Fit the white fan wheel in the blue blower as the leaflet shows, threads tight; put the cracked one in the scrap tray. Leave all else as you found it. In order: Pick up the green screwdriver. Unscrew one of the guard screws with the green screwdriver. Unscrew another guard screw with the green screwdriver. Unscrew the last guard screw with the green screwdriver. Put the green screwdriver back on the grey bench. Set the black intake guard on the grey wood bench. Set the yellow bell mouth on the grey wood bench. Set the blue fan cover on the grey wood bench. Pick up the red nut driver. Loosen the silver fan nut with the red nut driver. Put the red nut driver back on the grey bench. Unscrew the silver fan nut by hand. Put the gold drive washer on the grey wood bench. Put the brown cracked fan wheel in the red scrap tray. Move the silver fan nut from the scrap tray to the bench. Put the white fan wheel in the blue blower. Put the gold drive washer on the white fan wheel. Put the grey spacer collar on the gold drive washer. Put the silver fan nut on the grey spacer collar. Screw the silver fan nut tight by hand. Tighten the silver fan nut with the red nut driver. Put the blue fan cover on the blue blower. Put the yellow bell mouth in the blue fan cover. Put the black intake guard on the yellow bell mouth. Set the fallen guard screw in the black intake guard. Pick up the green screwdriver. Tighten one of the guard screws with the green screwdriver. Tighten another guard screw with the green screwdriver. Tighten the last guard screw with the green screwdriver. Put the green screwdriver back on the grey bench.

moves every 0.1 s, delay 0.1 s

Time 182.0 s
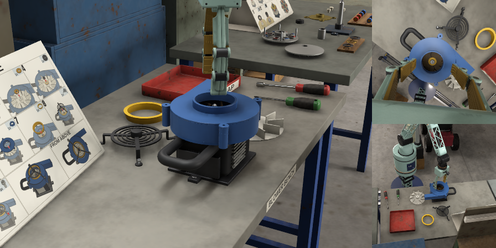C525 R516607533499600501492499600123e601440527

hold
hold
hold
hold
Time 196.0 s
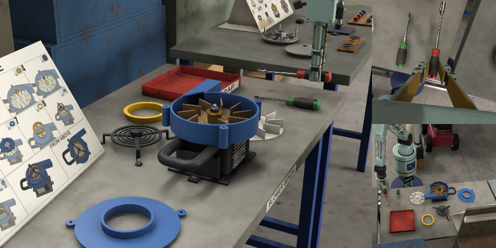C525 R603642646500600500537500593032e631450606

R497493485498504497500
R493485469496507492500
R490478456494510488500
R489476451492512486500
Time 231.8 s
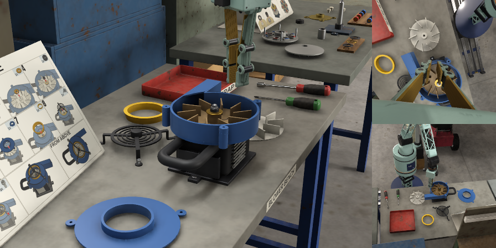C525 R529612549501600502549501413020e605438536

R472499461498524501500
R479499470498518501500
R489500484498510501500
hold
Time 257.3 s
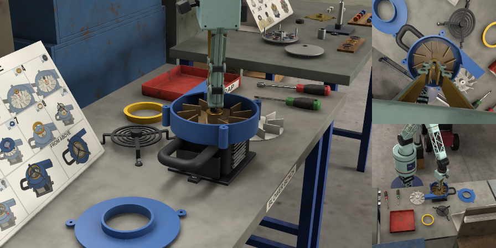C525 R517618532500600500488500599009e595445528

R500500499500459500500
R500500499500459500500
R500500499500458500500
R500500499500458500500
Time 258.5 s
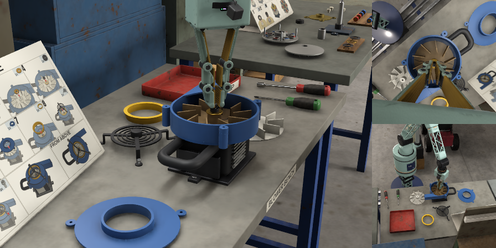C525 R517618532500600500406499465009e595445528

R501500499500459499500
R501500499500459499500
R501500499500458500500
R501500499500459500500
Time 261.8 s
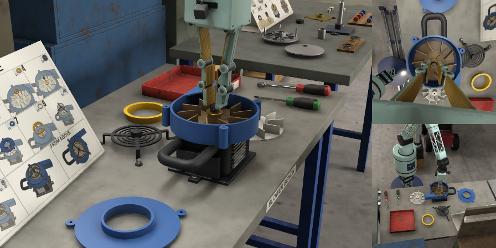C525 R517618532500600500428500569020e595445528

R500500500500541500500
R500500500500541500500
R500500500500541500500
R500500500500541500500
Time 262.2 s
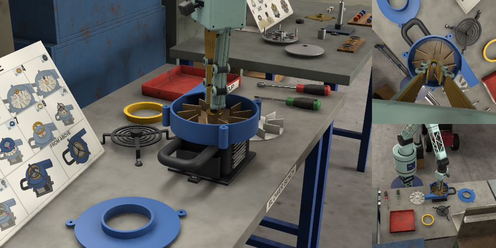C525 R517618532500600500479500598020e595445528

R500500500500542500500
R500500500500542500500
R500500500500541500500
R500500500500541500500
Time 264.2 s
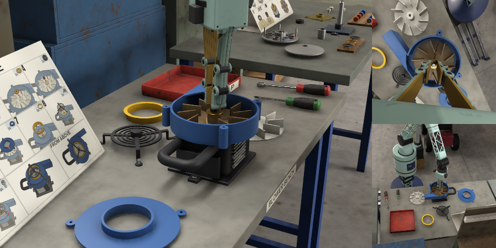C525 R517618532500600500532500405020e595445528

R500500500500514500500
hold
hold
hold
R500501499500500500500
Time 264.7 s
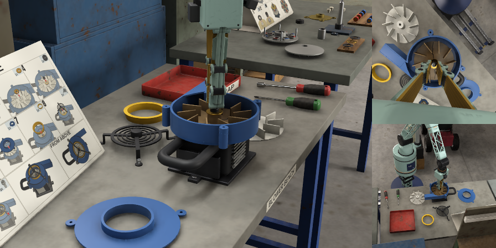C525 R517618532500600500513500401020e595445528

R500501499500500500480
hold
hold
hold
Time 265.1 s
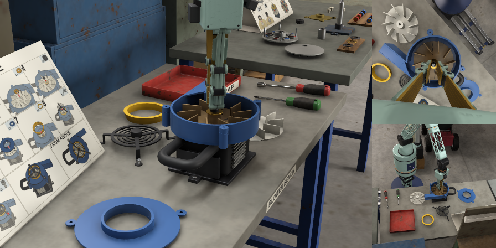C525 R517618532500600500513500401017e595445527

hold
hold
R500500500500497500500
R500500500500483500500
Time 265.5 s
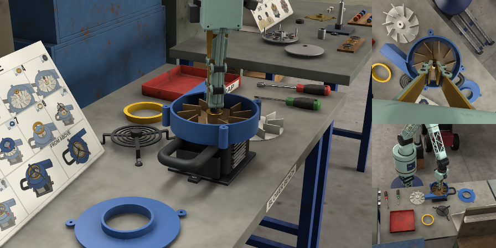C525 R517618532500600500513500401010e595445527

R500500499499468500500
R500500499499460500500
R500500499500459500500
R500500499501459500500
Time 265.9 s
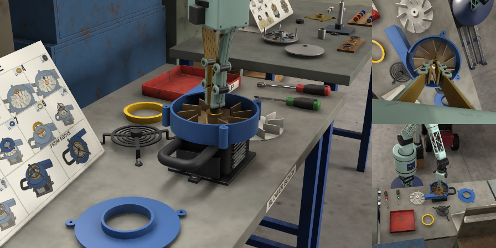C525 R517618532500600500555500417010e595445528

R500500499500458500500
R500500499499458500500
R500500499499458500500
R501500499500459500500
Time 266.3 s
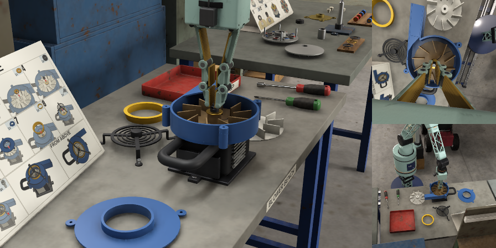C525 R517618532500600499593500463010e595445528

R501500499501459500500
R501500499500458500500
R501500499500458499500
R500500500500459499500
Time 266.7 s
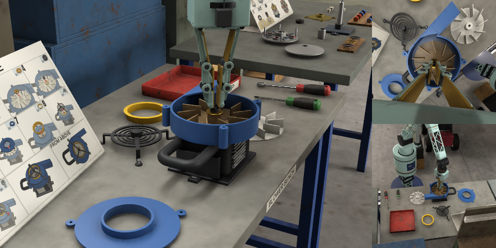C525 R517618532499600500597501522009e595445528

R500500500500459500500
R500500500500458500500
R500500500500458500500
R500500500501459500500
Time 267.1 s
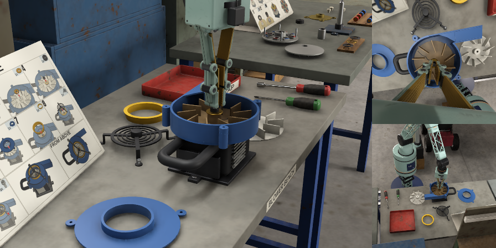C525 R517618532500600500567500574009e595445528

R500500500500459501500
R500500500500459501500
R500500500500459500500
R500500500500459500500
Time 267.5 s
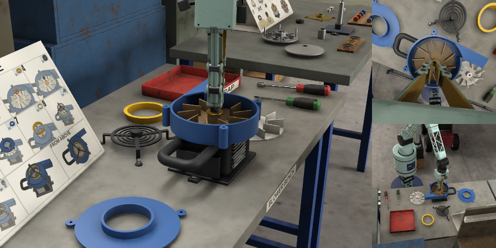C525 R517618532500600500514500599009e595445528

R500500500500458500500
R500500500500458500500
R500500499500459500500
R500500499500459500500
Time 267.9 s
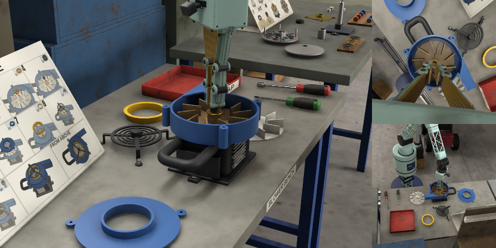C525 R517618532500600500455500589009e595445528

R500500499500459500500
R500500499500459500500
R500500499500459500500
R500499499500458500500
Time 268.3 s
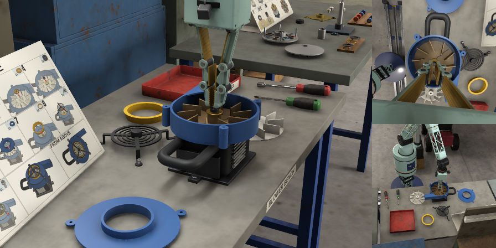C525 R517618532500600500412500548009e595445528

R500499499500458500500
R500500499499459500500
R501500499499459500500
R501500499500459500500
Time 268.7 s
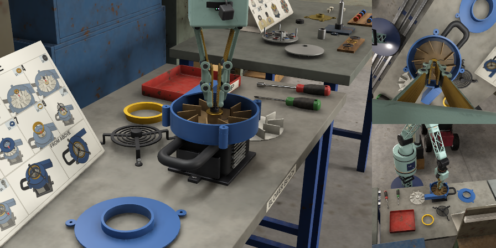C525 R517618532500600500401500490009e595445528

R501500499500459500500
R501500499500459500500
R501500499499458499500
R501500499500458500500
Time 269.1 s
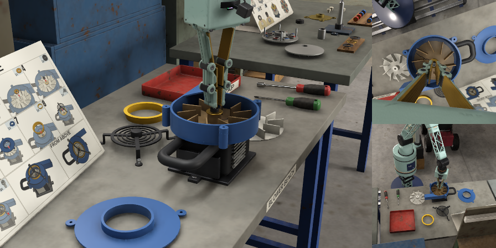C525 R516618532500600500424500435009e595445528

R501500499500459500500
R501500499500460500500
R501500499500472499500
hold
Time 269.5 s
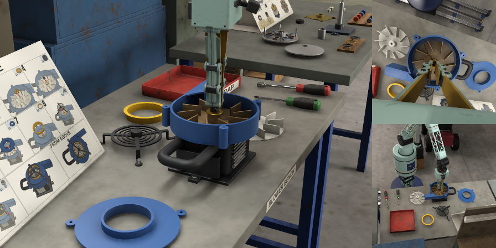C525 R516618532499600500472500404009e595444527

hold
R501500500499500500500
hold
hold
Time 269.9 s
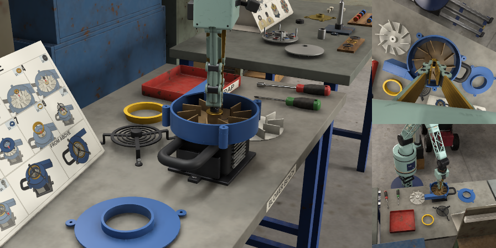C525 R516618532500600500477500403009e595445528

R501500499500501500540
R501500499500501500540
R501500499500501499540
R501500500500500499540
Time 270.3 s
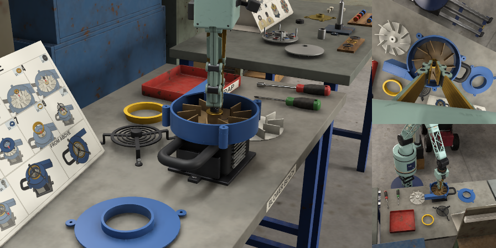C525 R517618532500600500477500403017e595444528

R500500500500500500500
hold
R500500500
R500505500
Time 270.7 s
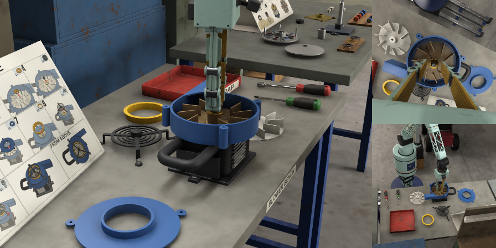C525 R517618532500600500477500403051e595444528

R500510500
R500512500
R500509500
R500504500
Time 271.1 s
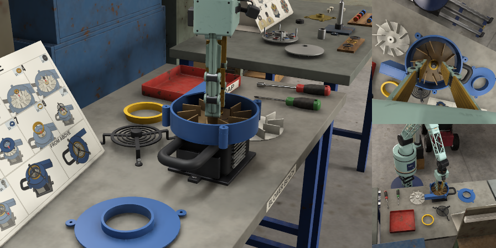C525 R517621532500600500477500403051e593446528

hold
hold
R500501500500500500477
hold
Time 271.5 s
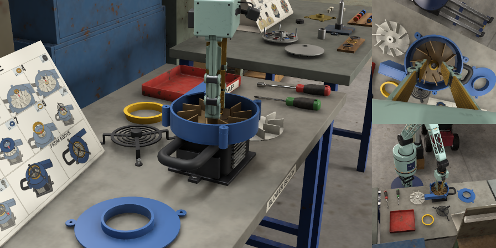C525 R517622532500600500477500403051e592447528

hold
hold
R500500500
hold
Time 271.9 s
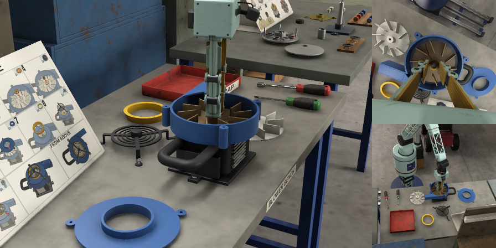C525 R517622532500600500477500403036e592447528

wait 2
R500499500
R500497500500500500490
R500494500
R500493500
R500495500
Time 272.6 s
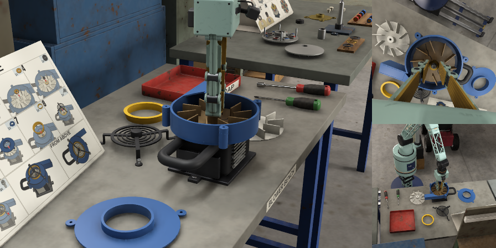C525 R517621532500600500477500403036e593446528

R500497500
hold
hold
hold
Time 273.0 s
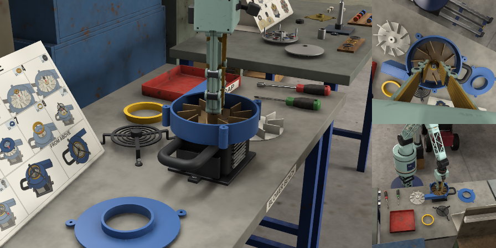C525 R517620532500600500477500403036e594445528

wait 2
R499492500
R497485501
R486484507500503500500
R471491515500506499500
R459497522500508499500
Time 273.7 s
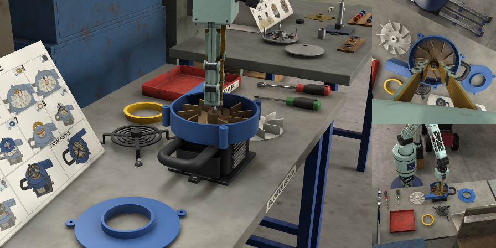C525 R515615533499600500475500403036e596444528

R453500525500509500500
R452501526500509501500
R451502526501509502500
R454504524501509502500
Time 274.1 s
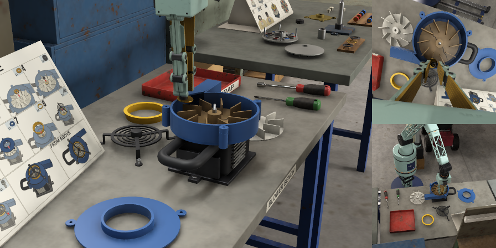C525 R497614543502600499463500407026e585453534

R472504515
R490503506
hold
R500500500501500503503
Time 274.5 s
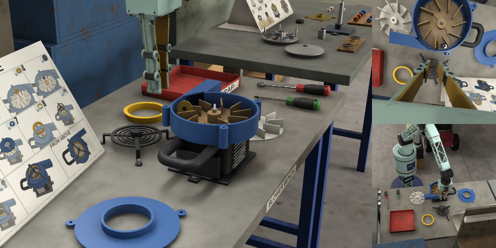C525 R485615550502600499456500410026e577460538

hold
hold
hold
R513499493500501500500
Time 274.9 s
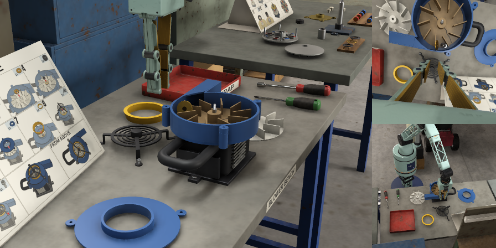C525 R485615550500600500456500410029e578459537

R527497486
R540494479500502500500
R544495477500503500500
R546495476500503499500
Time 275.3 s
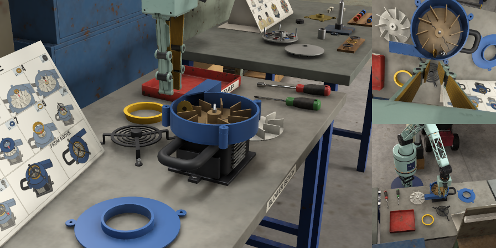C525 R494614545499600500455499411029e584453534

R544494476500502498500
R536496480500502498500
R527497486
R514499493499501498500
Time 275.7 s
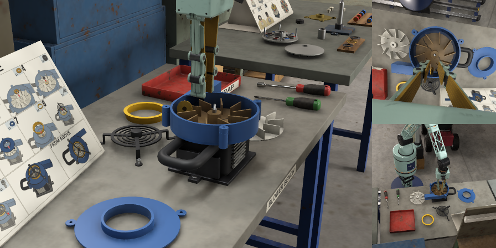C525 R511612535498600501451500413029e596444529

hold
hold
hold
R500500500
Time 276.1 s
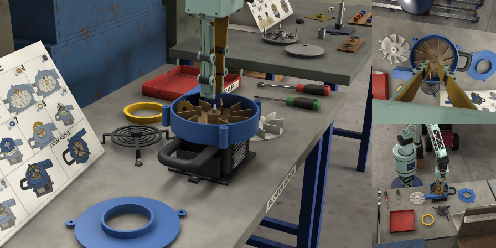C525 R515612533499600500451500413029e598442528

hold
hold
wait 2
R486502507500495500500
R472505514500491500500
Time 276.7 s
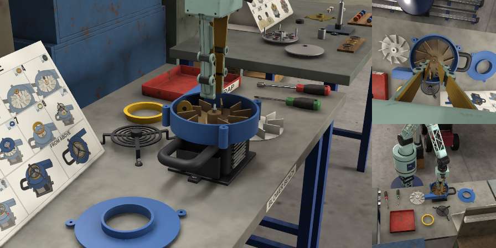C525 R515612533500600500450500413029e598443528

R465513518500490499500
R471518515500491500500
R482519509500494501500
R493517503
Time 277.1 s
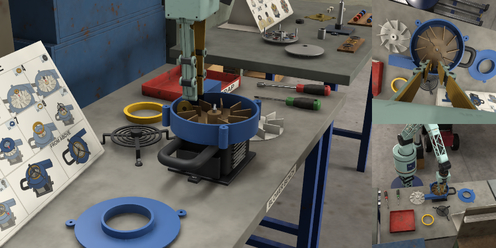C525 R503616539501600500462500407029e588450532

R499509500
R501504500
hold
R500500500500500500471
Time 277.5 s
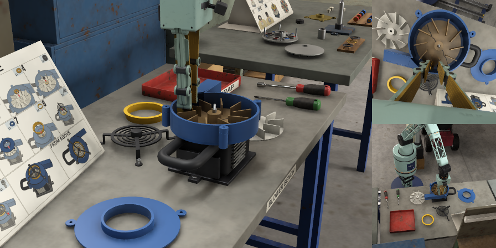C525 R502620540501600500464500407029e585453532

hold
hold
hold
hold
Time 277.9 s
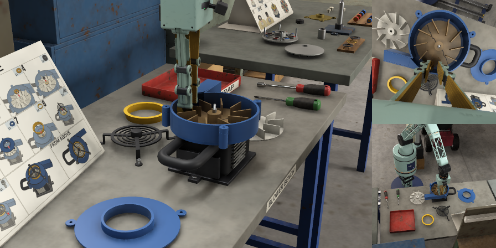C525 R502620540501600500464500407019e585453532

hold
hold
hold
hold
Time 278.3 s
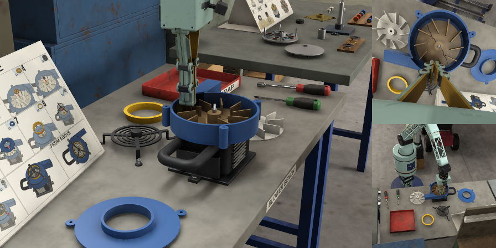C525 R502620540501600500464500407002e585453532

hold
R501495499
R502489499501500501500
R502480499
R501475500
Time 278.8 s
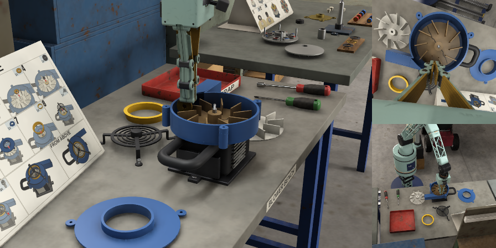C525 R502617540500600500464500407002e586452532

R501475500
R500478500
R500487500
R500496500
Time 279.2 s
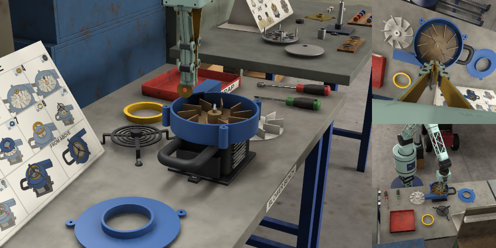C525 R502607540499600501464500407002e592447531

hold
hold
hold
R503500516498508501500
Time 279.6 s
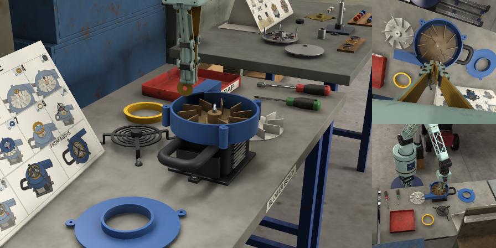C525 R502607540500600500464500407002e592447531

R505500534497515502500
R508499549495521503500
R509499554495524504500
R509499556497526504500
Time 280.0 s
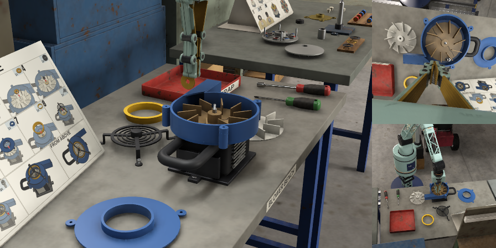C525 R505607554497600496444494417002e595446539

R509500556497526504500
R509501556498526504500
R509504555498525503500
R507516549499523502500
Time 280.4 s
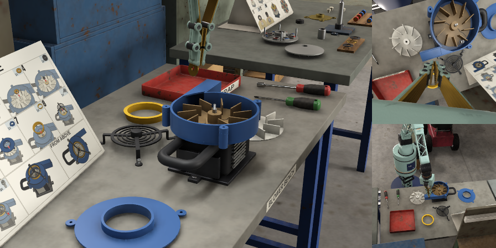C525 R509607577488599493418486444002e600444552

R505531541500521500500
R502546529502517498500
R500552520503513496500
R499556514504510497500
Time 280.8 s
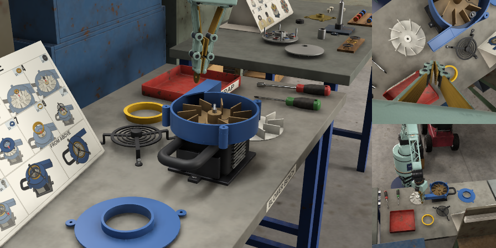C525 R511621593487599494406486469002e597450564

R500554511503508499500
R502545506501505504500
R503535503500502507500
R503523501500500506500
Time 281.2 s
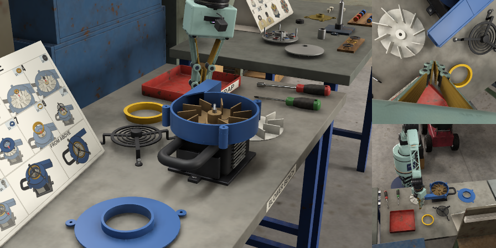C525 R511642597487599496403487479002e585461570

R501514499500500503510
R501506498500500500509
R501502499500499500524
R502504500
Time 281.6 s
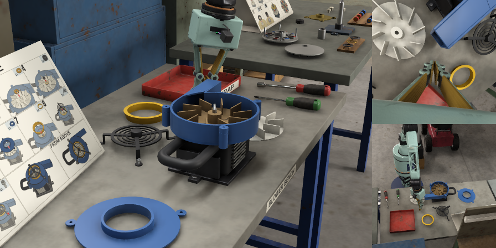C525 R512647597483598496404483479009e584464573

R503505501500500500529
R504505501
R504506500500500500514
R503505500
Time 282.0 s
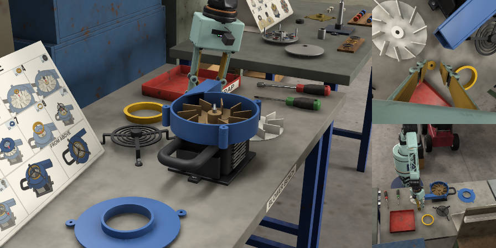C525 R513649597483598496404483479046e583465574

R502504501
hold
hold
hold
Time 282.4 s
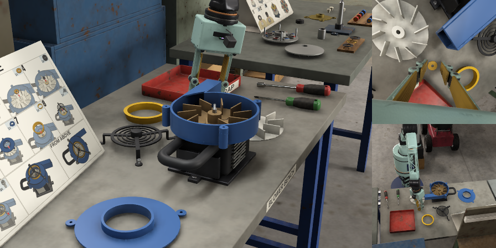C525 R514650598483598496404482479048e583465574

R500483500501498497496
R499465501501496495500
R499449502502495493500
R498445503503494492500
